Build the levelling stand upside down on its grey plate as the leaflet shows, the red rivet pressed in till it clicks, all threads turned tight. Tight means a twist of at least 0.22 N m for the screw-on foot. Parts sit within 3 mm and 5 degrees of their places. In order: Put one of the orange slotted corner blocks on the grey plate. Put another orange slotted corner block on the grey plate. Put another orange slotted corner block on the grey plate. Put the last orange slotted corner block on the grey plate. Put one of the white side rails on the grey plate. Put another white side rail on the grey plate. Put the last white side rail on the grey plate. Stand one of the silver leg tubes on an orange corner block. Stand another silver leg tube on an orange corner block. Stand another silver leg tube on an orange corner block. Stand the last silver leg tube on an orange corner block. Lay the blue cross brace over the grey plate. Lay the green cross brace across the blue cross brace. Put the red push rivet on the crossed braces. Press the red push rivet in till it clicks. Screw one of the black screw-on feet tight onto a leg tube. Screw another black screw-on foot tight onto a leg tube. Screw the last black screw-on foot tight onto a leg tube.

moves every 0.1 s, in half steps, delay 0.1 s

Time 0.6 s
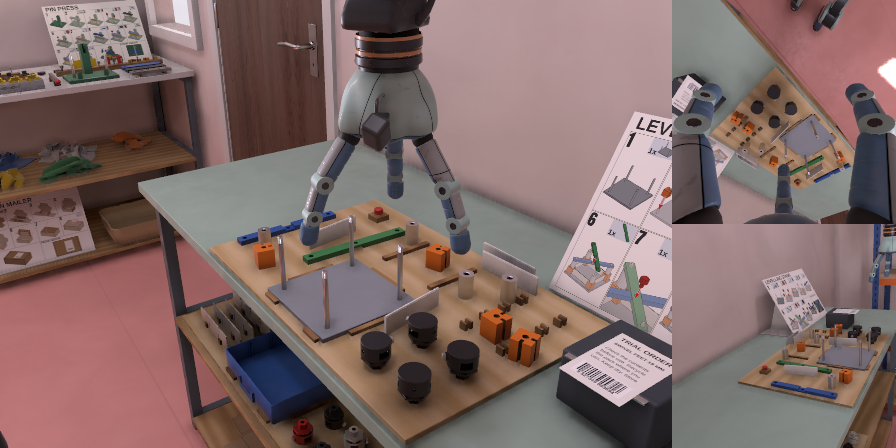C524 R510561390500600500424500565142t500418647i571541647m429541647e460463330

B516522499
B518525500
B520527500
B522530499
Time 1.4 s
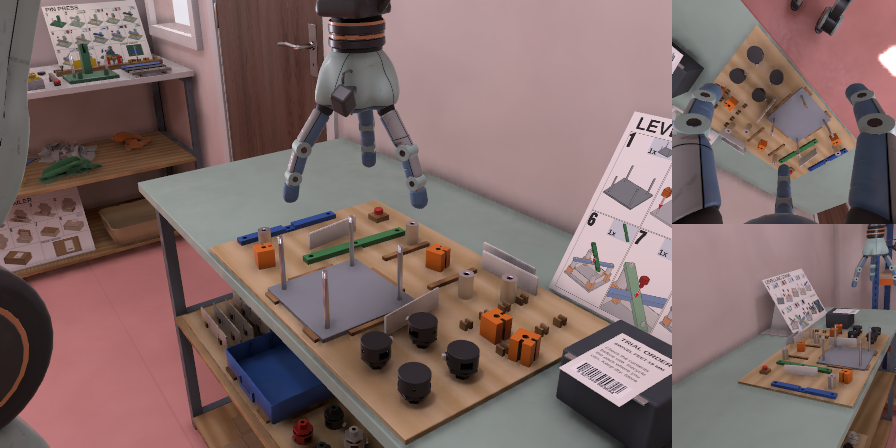C524 R503561421500600500424500565142t500418647i571541647m429541647e453463361

B526536500
B527538499
B527537499
B525535499
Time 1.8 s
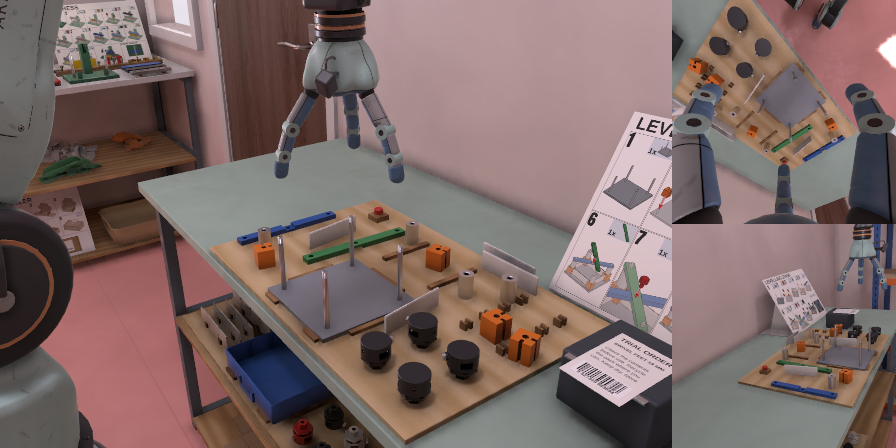C524 R499561440500600500424500565142t500418647i571541647m429541647e449463381

B523532499
B522530500
B521528500
B518525499
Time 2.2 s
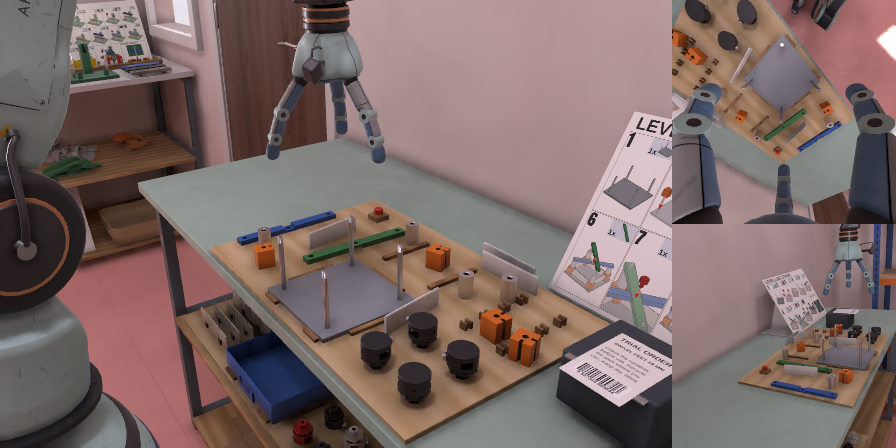C524 R496561455500600500425500566142t500418647i571541647m429541647e446463394

B515521499
B512517500
B510513500
B507509500
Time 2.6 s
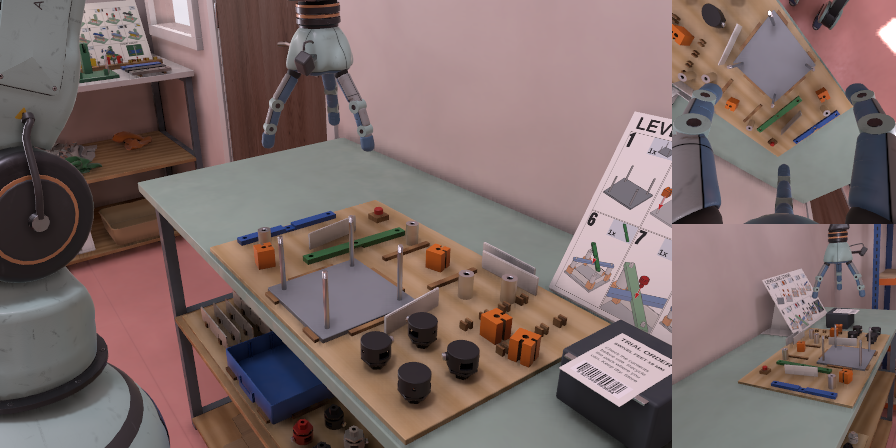C524 R493561467500600500425500566142t500418647i571541647m429541647e444463405

hold
hold
hold
hold
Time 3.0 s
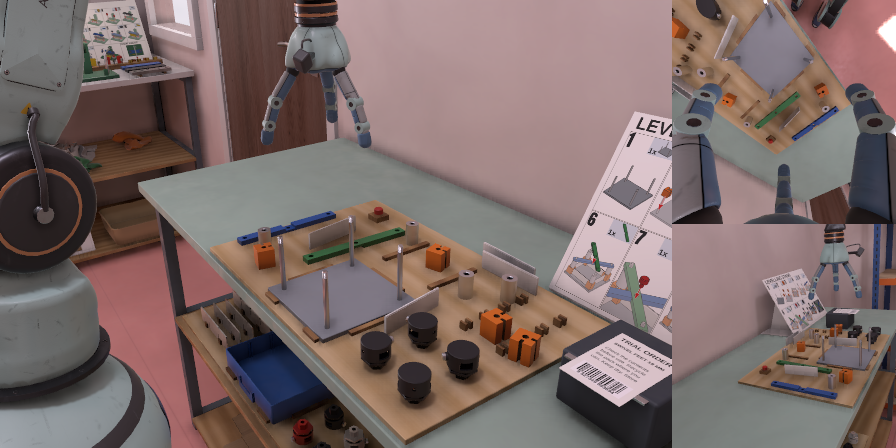C524 R493561469500600500425500566142t500418647i571541647m429541647e443463408

hold
hold
hold
R503502500t500501500i499500500m501500500
R512510502t500512500i490494500m510494500
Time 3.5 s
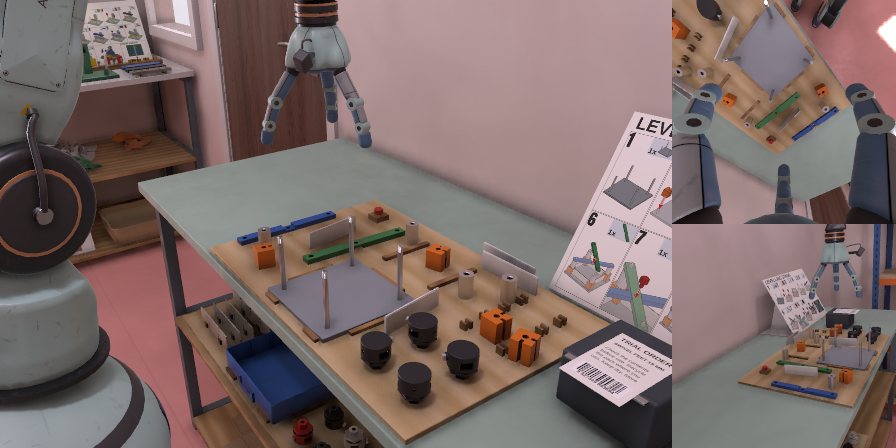C524 R493561470500600500425500566142t500418647i571541647m429541647e443463408

R520522504
R530532504t500511500i491495500m509495500
R537536505t500507499i491495499m509495499
R537538505t500506500i491495500m509495500
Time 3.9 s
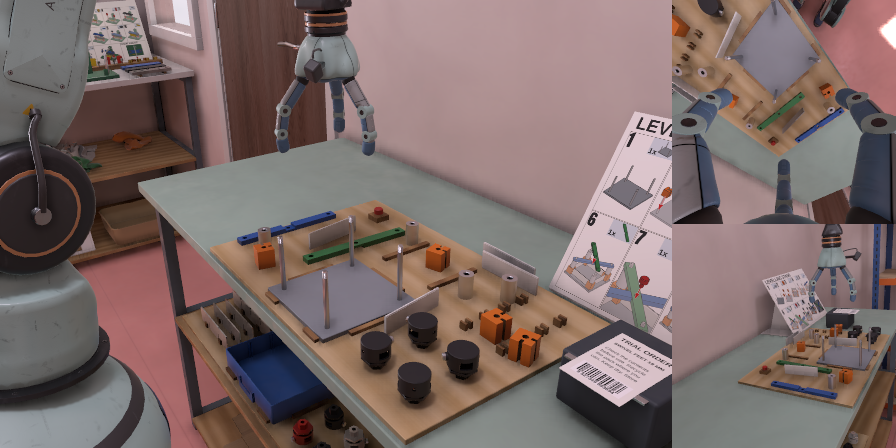C524 R498566470500600500425500566123t500431647i560535647m440535647e448466412

R537540505t500505500i491495500m509495500
R539540506t500506500i490494500m510494500
R540540504t500507500i490494500m510494500
R540538504501498498500t500508500i490494500m510494500
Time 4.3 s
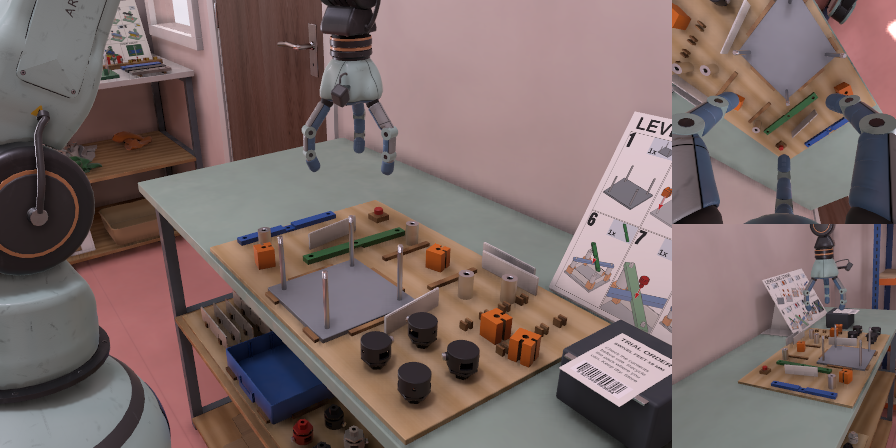C524 R506575472500600500425500566101t500438647i549528647m451528647e455471418

R537538505t500508500i490494500m510494500
R536538506t500508500i490494500m510494500
R537540505t500508500i491495500m509495500
R540538504t500508500i495497500m505497500
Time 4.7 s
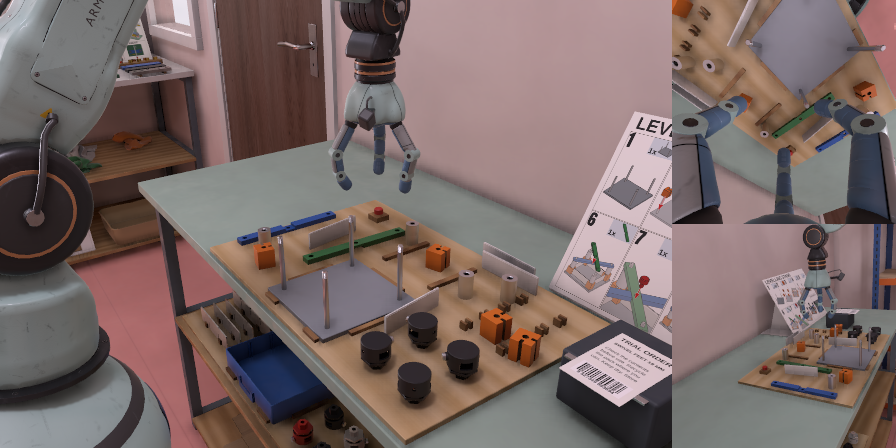C524 R515583473500600500424500565076t500448647i537521647m463521647e462476422

R539538506t500511500i496498500m504498500
R537540505t500508500i499499500m501499500
R537538505t500507499i488493497m512493497
R537538505500498500500t500504500i499499500m501499500
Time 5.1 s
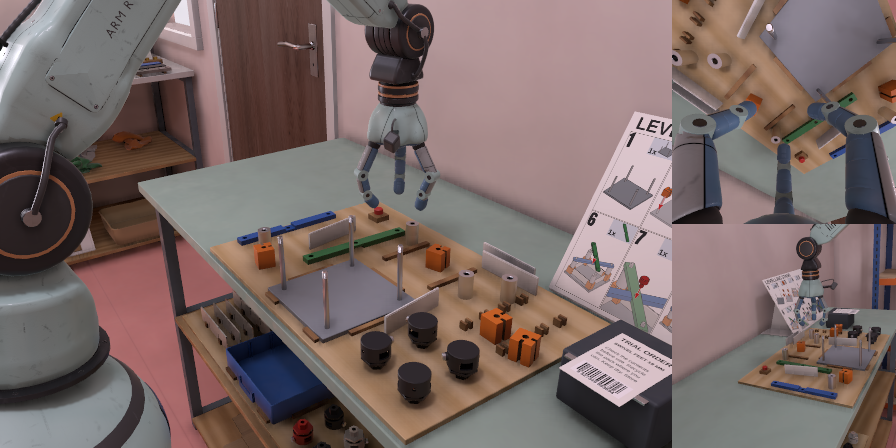C524 R523592474500600500424500565062t500459647i533519647m467519647e470483426

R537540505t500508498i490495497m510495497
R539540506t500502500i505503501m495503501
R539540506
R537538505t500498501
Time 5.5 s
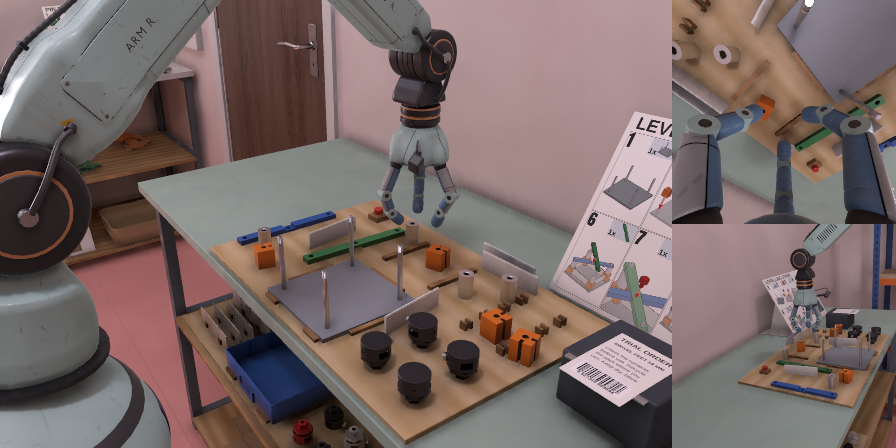C524 R532601475500600500423500564050t500464646i528516646m472516646e477492430

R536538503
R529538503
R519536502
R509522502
